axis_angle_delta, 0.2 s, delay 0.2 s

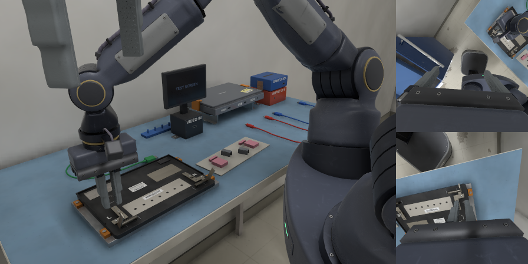R 507 53 79, 0 -1 -100, 68 74 0, 13. L 366 256 391, 0 0 -100, 0 -100 0, 110. Base. Camera 230 501 435, 20 -89 -40, -98 -21 -2

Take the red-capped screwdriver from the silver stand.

right position: 0.5 -0.8 9.6; rotation: -0.02 0.00 1.00 3.5; gripper: 4.5
left position: 0.0 0.0 0.0; rotation: 0.55 -0.84 0.00 0.1
base: 0.0 0.0 0.0
